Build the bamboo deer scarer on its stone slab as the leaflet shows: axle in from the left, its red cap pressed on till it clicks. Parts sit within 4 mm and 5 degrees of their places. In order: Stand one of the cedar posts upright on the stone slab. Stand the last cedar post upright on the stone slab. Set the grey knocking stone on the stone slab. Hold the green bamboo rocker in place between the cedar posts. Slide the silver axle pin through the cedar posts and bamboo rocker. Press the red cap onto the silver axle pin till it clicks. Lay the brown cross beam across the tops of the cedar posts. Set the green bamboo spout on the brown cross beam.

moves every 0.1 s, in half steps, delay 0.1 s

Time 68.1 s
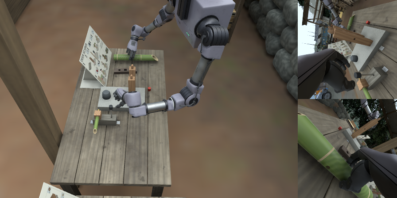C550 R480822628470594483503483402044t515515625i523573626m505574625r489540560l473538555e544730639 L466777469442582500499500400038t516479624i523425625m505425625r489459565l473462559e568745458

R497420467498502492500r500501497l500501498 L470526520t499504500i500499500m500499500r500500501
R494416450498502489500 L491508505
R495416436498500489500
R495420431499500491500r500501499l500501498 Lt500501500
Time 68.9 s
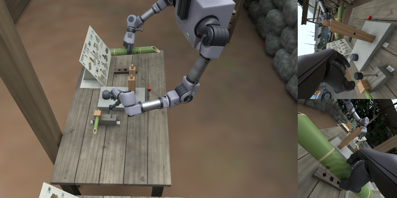C550 R478788603482597484499483401044t514515625i523573625m505574625r488542556l472539551e550709658 L461782473442582500499500400042t515482624i523425625m505425625r489460566l473462559e562745463

R493432421499500494500
R494432418499500494500
R493434416499500494500
R491438417499500494500
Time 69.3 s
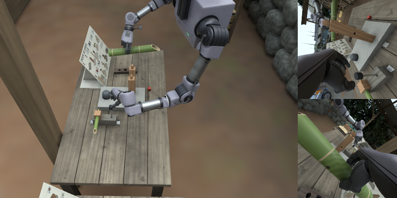C550 R477773586486598484498483401044t514515625i523573625m505574625r488543556l472540551e544707659 L461782473442582500499500400042t515482624i523425625m505425625r489460566l473462559e562745463

R491438413499502494500
R492440412499502494500
R494442411499500494500
R494446411499500494500
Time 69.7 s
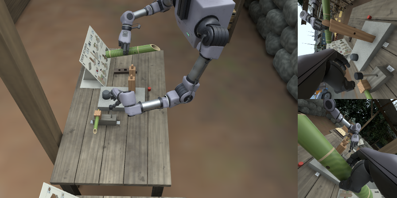C550 R475760567490598484496483401044t514515625i523573625m505574625r488543556l472540551e539718651 L461782473442582500499500400042t515482624i523425625m505425625r489460566l473462559e562745463

R492450407499502494500
R491454406
R492460403500500496500
R494468402499500494500
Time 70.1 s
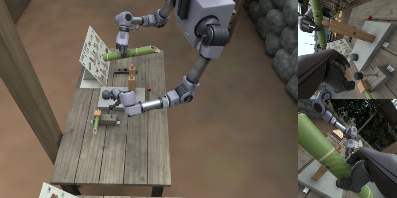C550 R474749546494598484495483402044t514515625i523573625m505574625r488543556l472540551e531735628 L461782473442582500499500400042t515482624i523425625m505425625r489460566l473462559e562745463

R493482397500500496500t506547482
R493496400500500496500
R496508421
R498512445
